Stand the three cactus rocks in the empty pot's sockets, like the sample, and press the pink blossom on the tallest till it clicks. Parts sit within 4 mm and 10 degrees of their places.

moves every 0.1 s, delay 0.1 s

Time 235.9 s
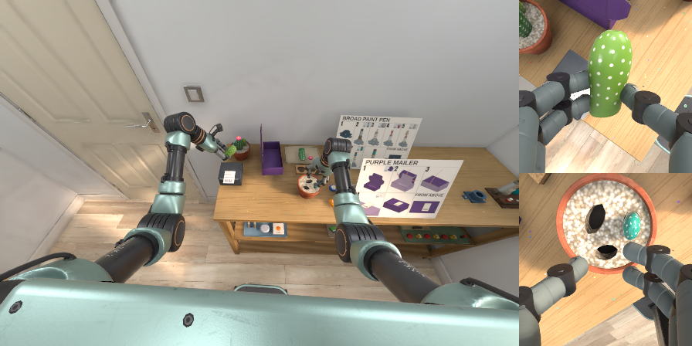C553 R560662363487598513575518437029t500476646i512523647m488522647e562612276 L466633374546585525548500412020t500520645i512483645m488483645e435611284 E503553

R475491498504483510500 L521519495500512497500
R475491498504483510500 L521519494500512497500
R475491498504483510500 L521518493500512496500
R475492498504483510500 L520518493500512496500
R475492498503483510500 L520518493500512497500
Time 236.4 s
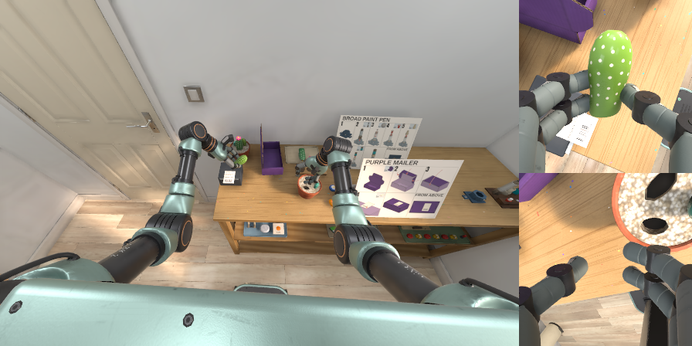C553 R546658363466593513586536464030t500476646i512523647m488523647e561612276 L476644371556582514528497404020t500520645i512483645m488483645e440611285 E503553

R475492497502483511500 L521518493499512497500
R475491497502483511500 L521518493499512497500
R475491497502483511500 L521518493500511496500
R474490497501483511500 L522517491500511496500
R475490496501484511500 L521516490499512497500
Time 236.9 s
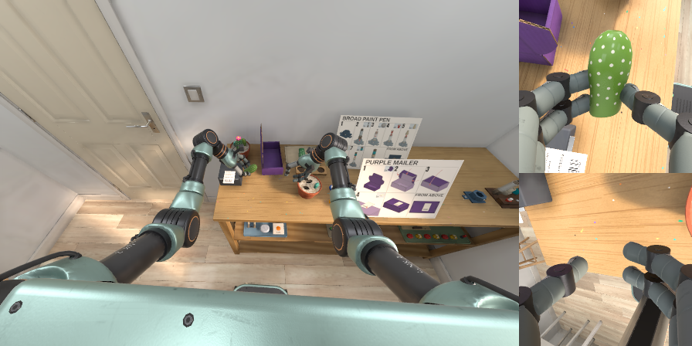C553 R533654362447585502584553492030t500476646i512523647m488523647e560608281 L488653367562578501507495400020t500520645i512483645m488483645e445609287 E503553

R474489495501484512500 L522516490499512497500
R474490494501484512500 L520515490500511497500
R473489494502485511500 L518512490500509497500
R474492494502487510500 L514509491500508498500
R479499496501492506500 L508505493500505499500
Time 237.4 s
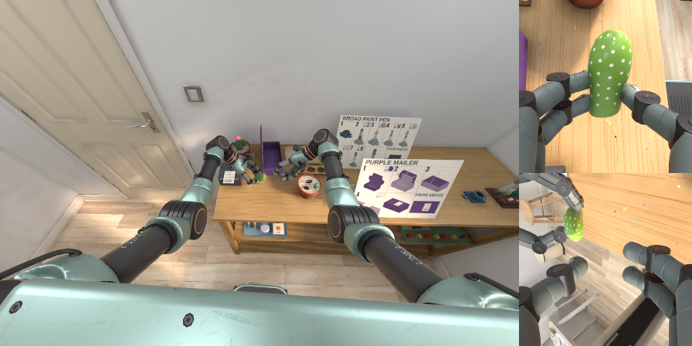C553 R519649360432573488571569514030t500476646i512523647m488523647e557603286 L497661363565575488488494401020t500520645i512483645m488483645e449605291 E503553

R484504498500496503500 L505503494500504500500
R491504498 L503501496
hold
hold
hold
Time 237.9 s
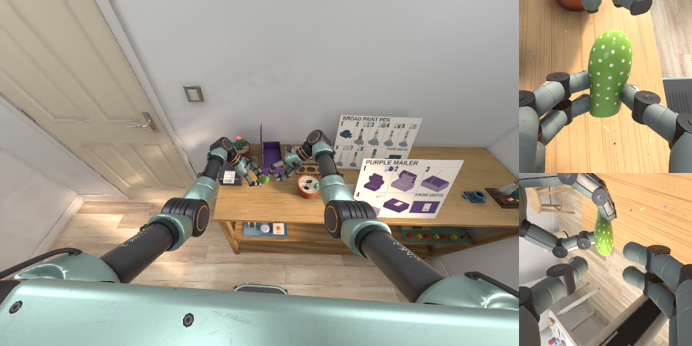C553 R515650359431571485569571517030t500476646i512523647m488523647e555601288 L499662362564575486485494401020t500520645i512483645m488483645e451604292 E503553

hold
L499498499
hold
L499498499
L499498498
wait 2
R499499498502498499500
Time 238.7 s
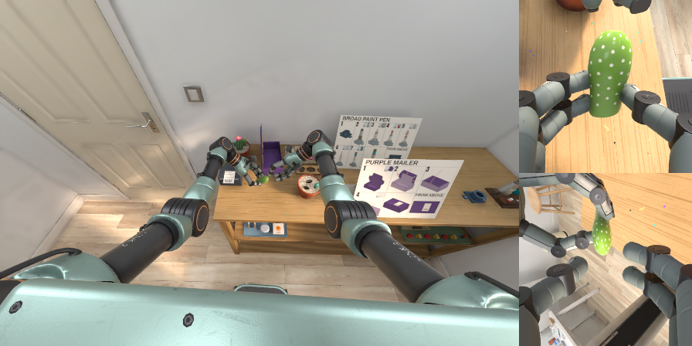C553 R515650359431571485569571517030t500476646i512523647m488523647e555601288 L499662362564575486485494401020t500520645i512483645m488483645e450604292 E503553

R497499499505496498500
R492502499506494498500
R487507499506494498500
R484511499504496498500
R485512500
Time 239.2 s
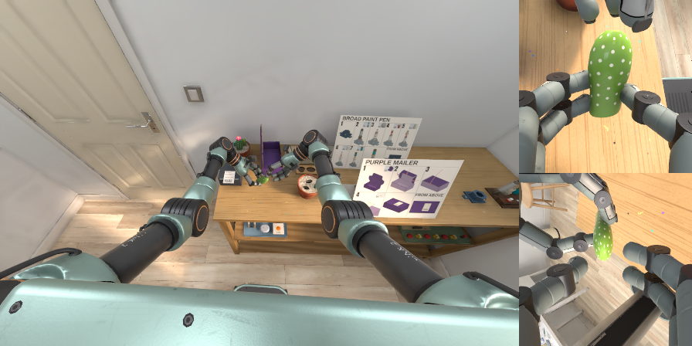C553 R511653360434574486569567528030t500476646i512523647m488523647e551600288 L499662362564575486485494401020t500520645i512483645m488483645e450604292 E503553

R488509500
R493506500
hold
hold
hold
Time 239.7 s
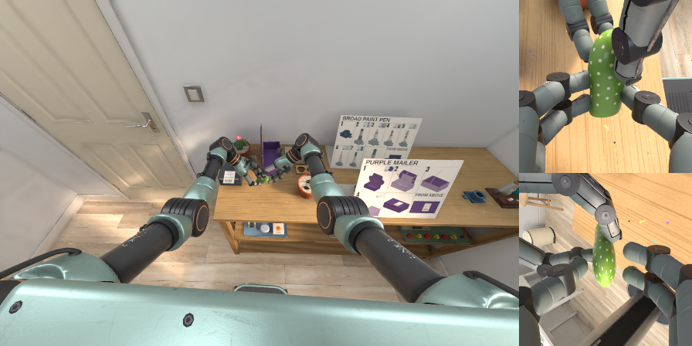C553 R507657360435575486569566528030t500476646i512523647m488523647e550598290 L499662362564575486485494401020t500520645i512483645m488483645e451604292 E503553

Rt500505500i500495500m500495500
hold
Rt500505500i500494500m500495500
Rt500505500i500494500m500494500
Rt500505500i500494500m500494500
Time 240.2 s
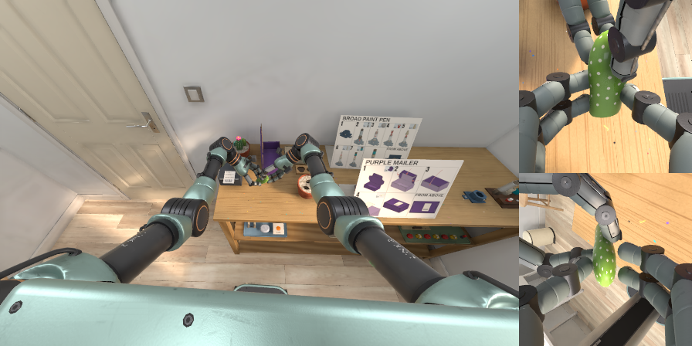C553 R507657360435575486570566528019t500481646i512517647m488517647e550598290 L499662362564575486485494401020t500520645i512483645m488483645e451604292 E503553

Rt500500499i500494500m500494500
Rt500499500i500499500m500497500
Rt500512495i500492496m500492496
Rt500524489i500485493m500485493
Rt500532483i500478489m500479489
Rt500529484
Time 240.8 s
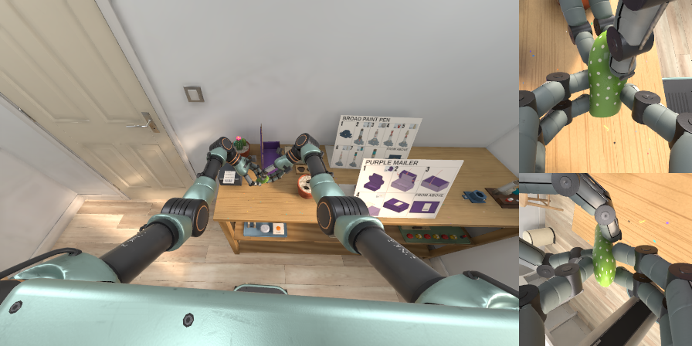C553 R507657360435575486570566528012t500484645i512513646m488513646e550598290 L499662362564575486485494401020t500520645i512483645m488483645e451604292 E503553

Rt500528485
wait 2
Lt500485494i500511497m500508498
Lt500501500i500501500m500501500
Lt500502500i500499500m500499500
Lt500502500i500498500m500498500
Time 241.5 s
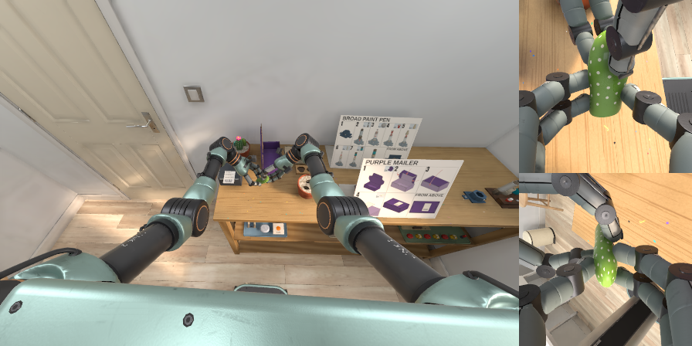C553 R507657360435575486570566528012t500484645i512513646m488513646e550598290 L499662362564575486485494401024t500523645i512481646m488482646e451604292 E503553

L500499498t500503500i500497500m500496500
Li500497500
hold
Li500497500m500497500
Lt500501500i500497500m500497500
Lt500501500m500497500
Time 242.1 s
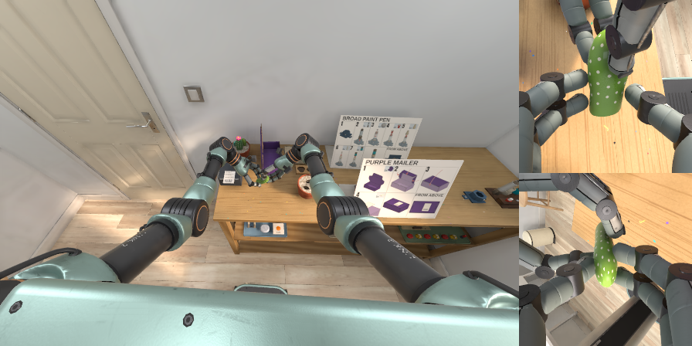C553 R507657360435575486570566528012t500484645i512513646m488513646e550598290 L499662362564575486485494401032t500526645i512477646m488477646e451604292 E503553

R503495498501500500500 L499498499i500498500
R509490497 L497496499
R514489496504497499500 L495492499
R515491497508492498500 L493490499
R513494498512488497500 L491488500t500508500i500492500m500492500
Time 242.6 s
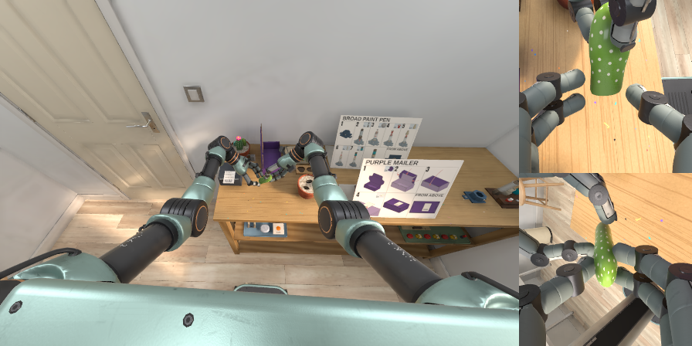C553 R512654360437576487569563536012t500484645i512513646m488513646e551601287 L497660362564575486485494401034t500526645i512475646m488475646e449604292 E503553

R511496499513486497500 L487487500
R511498499514486497500 L483490498502500502500
R510498500513486497500 L479498494504499504500
R510499499513485496500 L477503491506499505500
R510498499513485497500 L477504490507499506500
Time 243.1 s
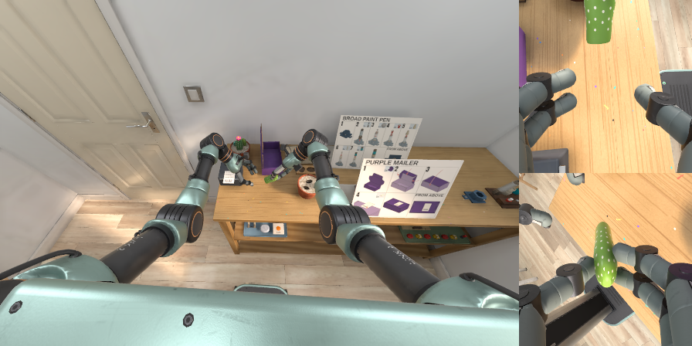C553 R518653361444583491559547565012t500484645i512513646m488513646e551603285 L488658361561579490486499401050t500534645i512467646m488467646e446609287 E503553

R510498499513485497500 L477503490507499506500
R510498500513485496500 L477503489507499506500
R509498500512485496500 L478502488507499506500
R509498500512485497500 L477501487507499506500
R509498500512484497500 L477500487508500506500
